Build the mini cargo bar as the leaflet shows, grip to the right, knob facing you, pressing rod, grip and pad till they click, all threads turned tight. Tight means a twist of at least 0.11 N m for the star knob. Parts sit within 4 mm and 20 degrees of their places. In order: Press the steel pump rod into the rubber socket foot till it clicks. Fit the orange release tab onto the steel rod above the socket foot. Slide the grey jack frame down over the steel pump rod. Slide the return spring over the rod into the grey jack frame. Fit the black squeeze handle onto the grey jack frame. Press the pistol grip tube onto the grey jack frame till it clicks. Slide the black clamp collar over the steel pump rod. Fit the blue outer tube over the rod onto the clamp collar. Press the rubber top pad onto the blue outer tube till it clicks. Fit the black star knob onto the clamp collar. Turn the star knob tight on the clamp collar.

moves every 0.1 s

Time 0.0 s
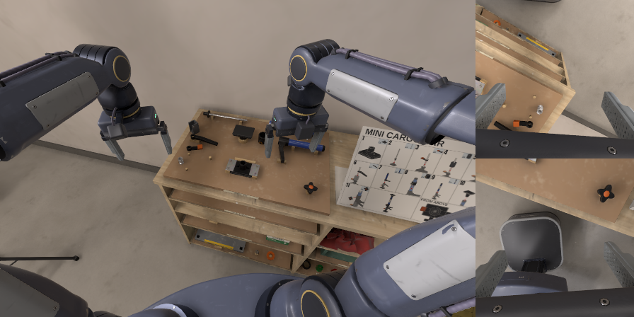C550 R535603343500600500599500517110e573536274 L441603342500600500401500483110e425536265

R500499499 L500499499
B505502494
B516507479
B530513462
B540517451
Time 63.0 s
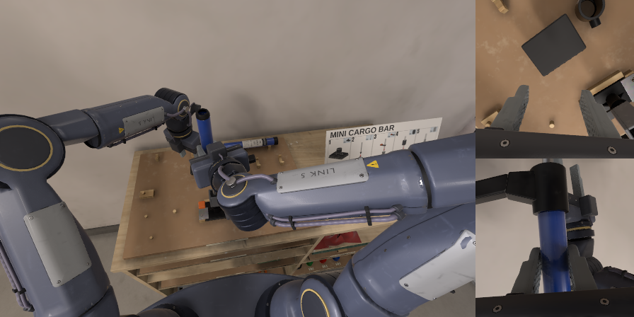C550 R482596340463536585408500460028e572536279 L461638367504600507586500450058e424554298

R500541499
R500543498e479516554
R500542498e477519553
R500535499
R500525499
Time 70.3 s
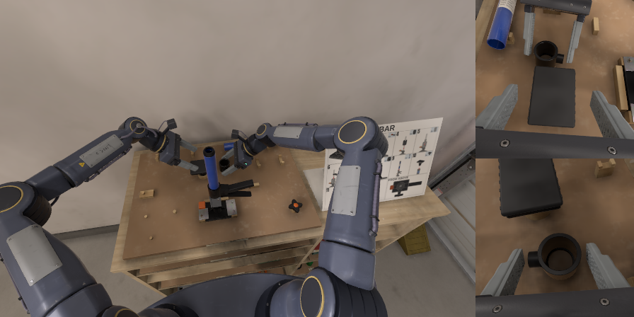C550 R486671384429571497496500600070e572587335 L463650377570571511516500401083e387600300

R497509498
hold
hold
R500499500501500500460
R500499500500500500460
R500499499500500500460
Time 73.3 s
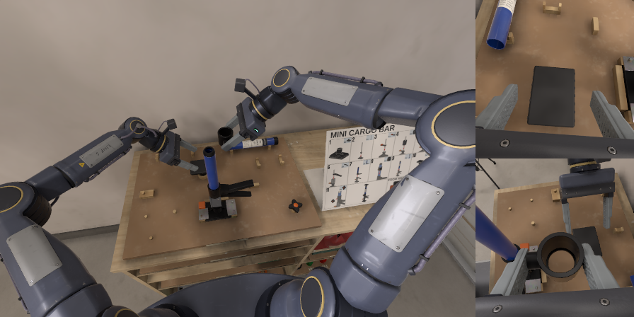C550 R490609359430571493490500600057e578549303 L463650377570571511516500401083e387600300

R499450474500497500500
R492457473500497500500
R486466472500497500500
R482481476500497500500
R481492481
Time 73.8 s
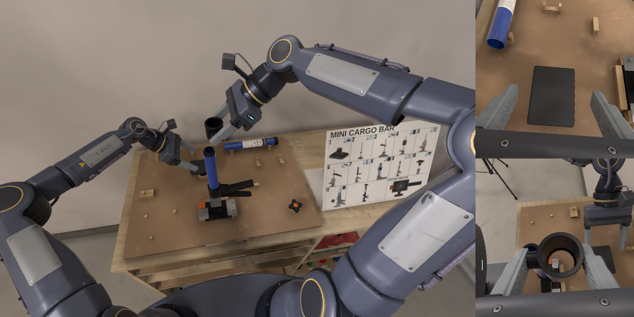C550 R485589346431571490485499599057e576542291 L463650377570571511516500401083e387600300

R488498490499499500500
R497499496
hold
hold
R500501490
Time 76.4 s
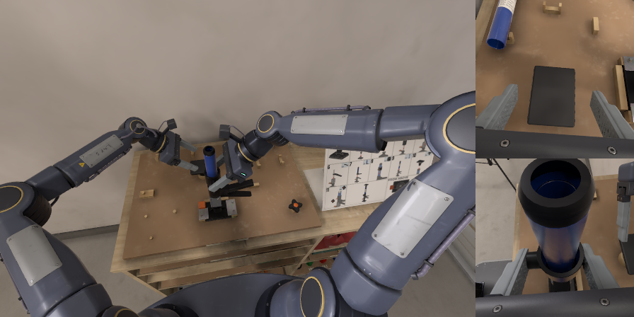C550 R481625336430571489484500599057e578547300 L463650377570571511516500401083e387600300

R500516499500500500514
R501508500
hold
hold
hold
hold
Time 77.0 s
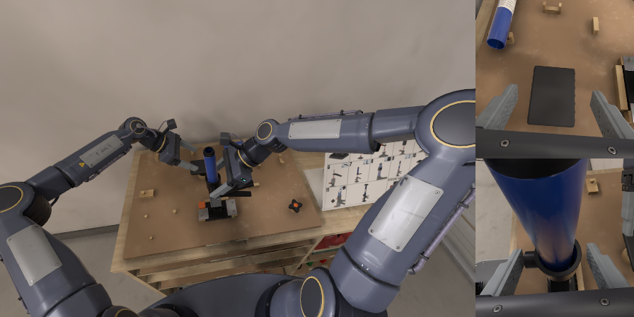C550 R481630336430571489484500599071e578549303 L463650377570571511516500401083e387600300

R512487500
R525476504500500500477
R532475513502500499500
R531484522503500499500
R525502535504500498500
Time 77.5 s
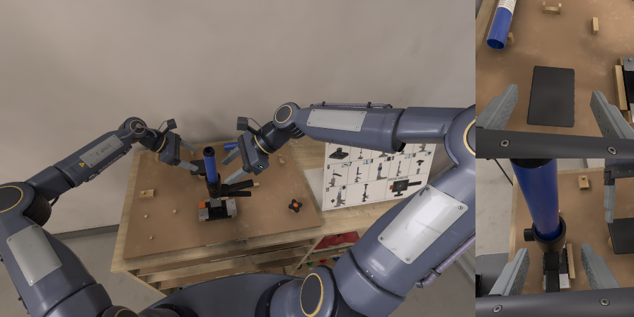C550 R494621342431572491484498599051e581546294 L463650377570571511516500401083e387600300

R518519545505500497500
R513527548505500497500
R513528548506501497500
R514528548507501496500
R514527548507501496500
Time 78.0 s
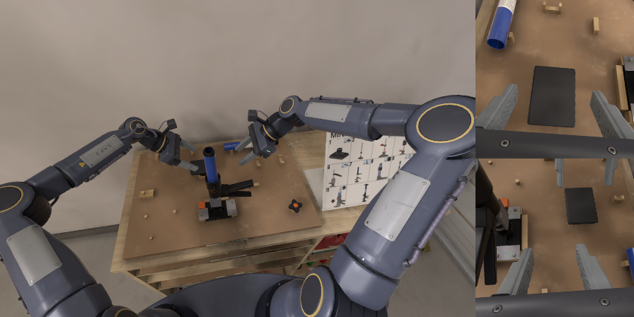C550 R502634368435576498484489598048e582557310 L463650377570571511516500401083e387600300

R513528549507501496500
R513527548506501497500
R513527548506501497500
R513527549507501496500
R512526546507501496500
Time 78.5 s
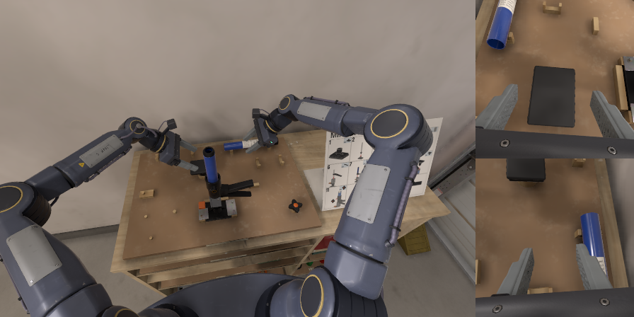C550 R510650395441580507484479596048e578572326 L463650376570571511516500401083e387600300

R511523541506502497500
R509518534505501498500
R507513525504501498500
R504507513
hold
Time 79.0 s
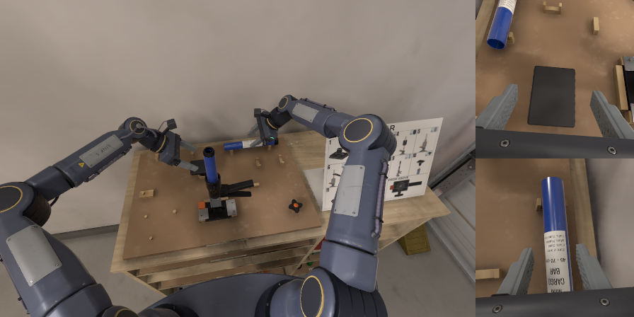C550 R514659411444582514484473595048e573584334 L463650376570571511516500401083e387600300

R500499499501500500500
hold
R499500500
R494507501
R488515502
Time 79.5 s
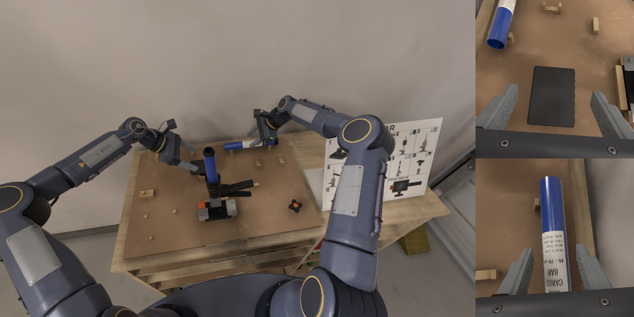C550 R513660412444582515484472595048e573585334 L463650376570571511516500401083e387600300

R487517503
R488516502
R489515501
R491512501
R495507501
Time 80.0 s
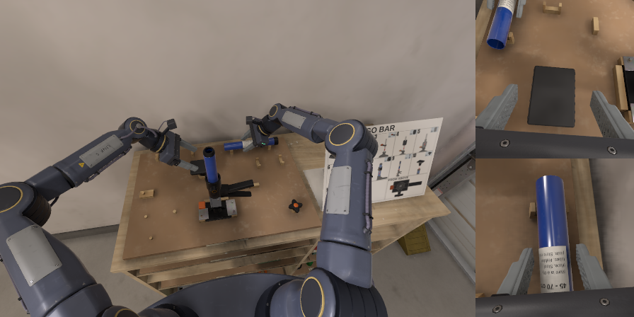C550 R507669413444582515484472595048e568591338 L463650376570571511516500401083e387600300

hold
hold
R500498499500500500460
R500499499500500500460
R500499499500500500460
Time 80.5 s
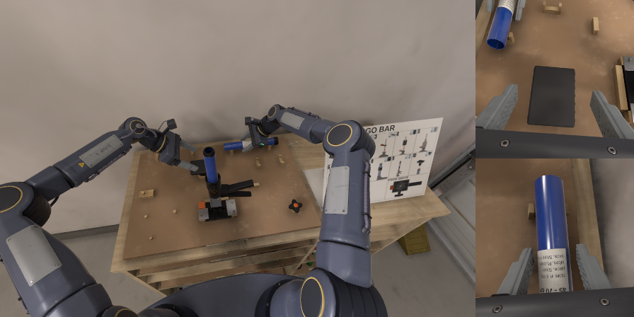C550 R507670414444582515484472595048e568592338 L463650376570571511516500401083e387600300

hold
R500499499500500500463
hold
hold
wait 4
R500483498501499500500
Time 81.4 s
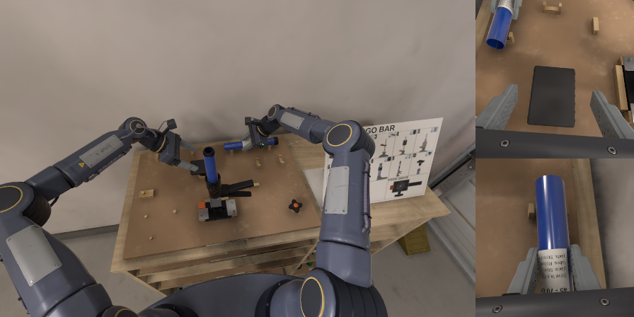C550 R507670414444582514484473595034e568592338 L463650376570571511516500401083e387600300

R500466495502498499500
R501456485506494495500
R503455475511488491500
R504455469514484488500
R503455466515483487500
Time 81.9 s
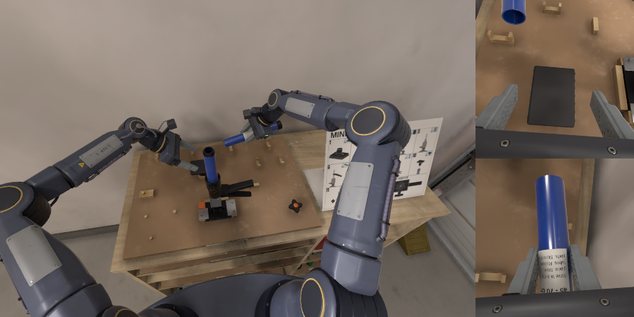C550 R508647403453586520462460584034e571571328 L463650376570571511516500401083e387600300

R503455465516482486500
R504456465516482486500
R503456465516482486500
R503455465516482486500
R503454465516482486500
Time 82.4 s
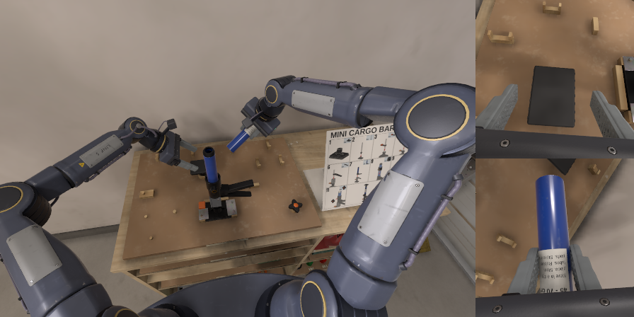C550 R509622384468588534427454551034e572548306 L463650376570571511516500401083e387600300

R503455466516482486500
R502454466516482486500
R502455467515483486500
R502454466516482486500
R502455466516482486500
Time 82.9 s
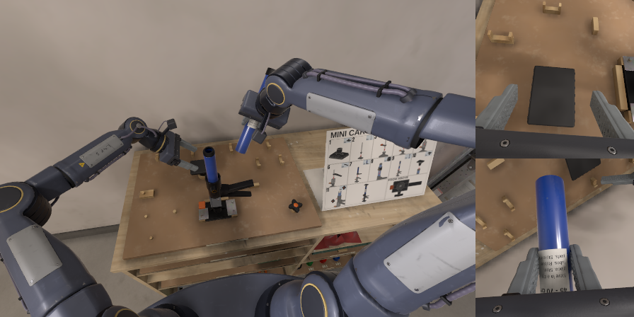C550 R511598366476583551406468509034e574537279 L463650377570571511516500401083e387600300

R501453465516482486500
R501454466516483487500
R501456468515483488500
R501460470514484488500
R501467476511488490500
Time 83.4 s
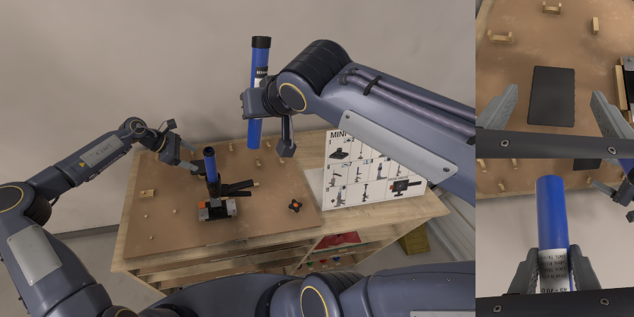C550 R511575349477572566404494473034e576536253 L463650377570571511516500401083e387600301

R500474482508491493500
R500486490504495497500
R501495496
hold
R500499499501500500500
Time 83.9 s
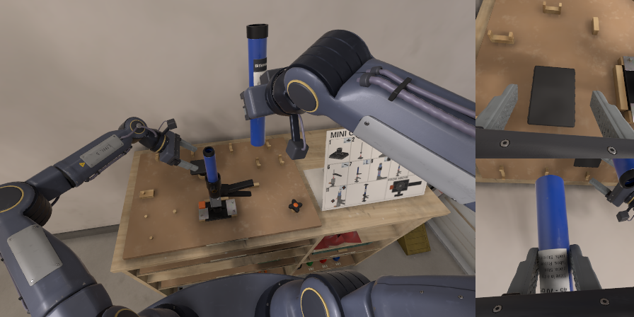C550 R511570345476569568406500467034e577537247 L463650377570571511516500401083e387600300

hold
hold
R487500496503500501500
R473501493505500502500
R466501491507500502500
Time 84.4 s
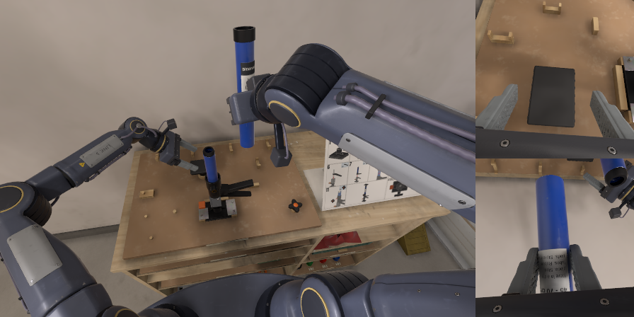C550 R503571344475565572405500467034e577537249 L463650377570571511516500401083e387600301

R463502491507500503500
R463502491507500503500
R465502491507500503500
R471501492506500502500
R478501494505499502500
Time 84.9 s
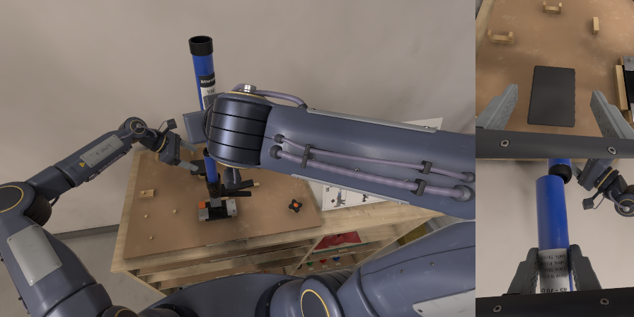C550 R485572340473554579405500467034e575535266 L463650377570571511516500401083e387600300

R487502496
R497505497
R501506499
R501505499
R501503499
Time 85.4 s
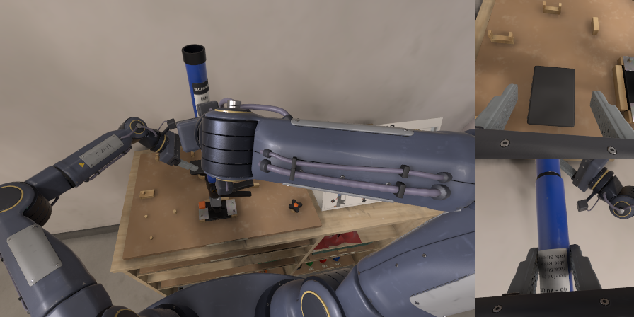C550 R482575339472553580406500467034e574535271 L463650377570571511516500401083e387600300

hold
hold
hold
R501517499
R501535500
R500543500
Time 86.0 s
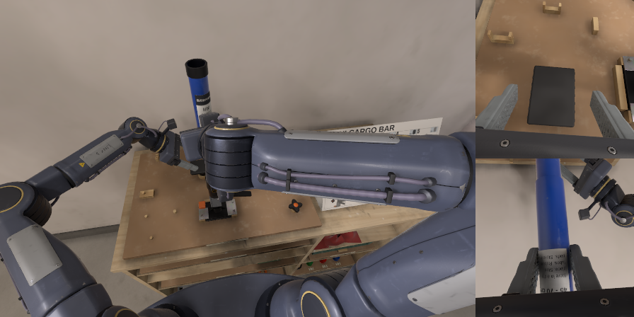C550 R483583340472553580406500467034e573535273 L463650377570571511516500401083e387600301

R500544499500501500500e492504530
R500539499
R501530500
R500518499
R501510499
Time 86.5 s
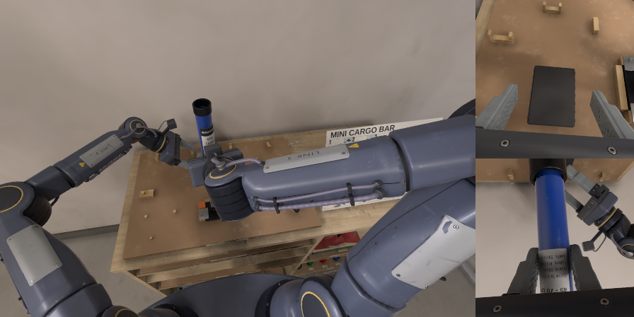C550 R482601340472553580405500468034e569537285 L463650377570571511516500401083e387600300

R501506499
R501504499
R501502499
hold
hold
hold
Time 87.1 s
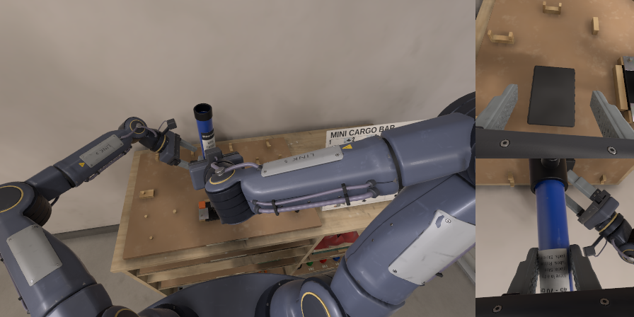C550 R482604340472553580405500468034e568537287 L463650377570571511516500401083e387600300

R501508498501500500500 L505510500
R501516497 L508520501
R500517498 L509522501
R500513499500499500514 L508519501
R500507498 L508518500
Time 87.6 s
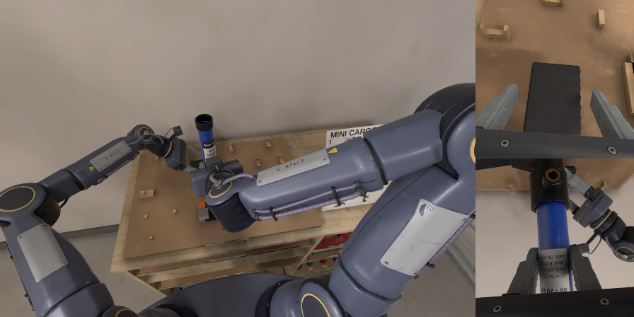C550 R482610339472553580405500468034e565539292 L466658377570571511516500401083e388605303

R501502498500500500500 L507515500
L504509499
hold
hold
L501499499500500500467
hold
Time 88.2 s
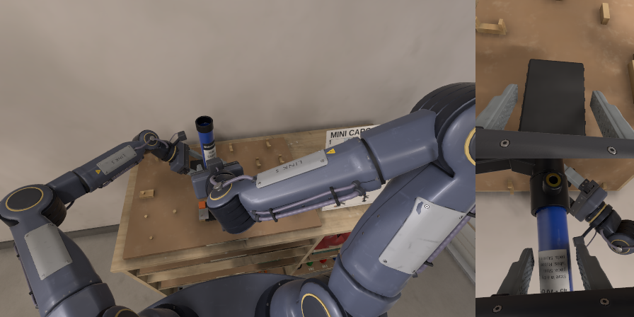C550 R482611339472553580406500467048e565539293 L468663378570571511516500401083e389608304

hold
hold
hold
hold
hold
